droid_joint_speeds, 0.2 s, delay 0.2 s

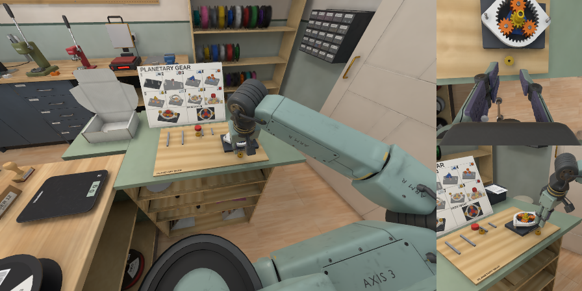R joints 98 101 -66 132 -85 91 -138, 586 -201 106, 32 -18 -93, -12 -98 15, 36. Torso joints 618. Camera 235 -20 491, 69 -18 -70, -25 -97 0

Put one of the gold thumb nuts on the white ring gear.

[-0.27, -0.04, -0.32, -0.48, 0.24, 0.14, -0.24, 0.70, 0.000]
